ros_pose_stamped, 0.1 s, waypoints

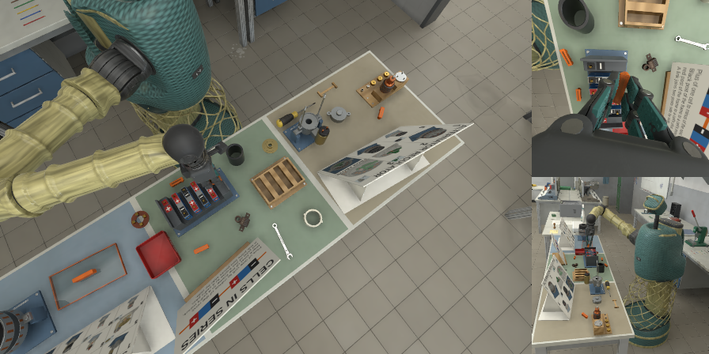R 534 -330 220, 8 0 -100, 81 -59 7, 16. Base. Camera 792 -430 960, -16 26 -95, 84 55 1
pose: {position: {x: 0.5336, y: -0.3295, z: 0.2204}, orientation: {x: 0.890, y: 0.455, z: 0.035, w: 0.020}}
gripper: {position: 0.0156}
base: {forward: 0.0000, left: 0.0000, turn_left: 0.000}

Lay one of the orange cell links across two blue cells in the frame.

pose: {position: {x: 0.4866, y: -0.3126, z: 0.1904}, orientation: {x: 0.859, y: 0.511, z: -0.023, w: -0.036}}
gripper: {position: 0.0000}
base: {forward: -0.0001, left: 0.0000, turn_left: -0.001}
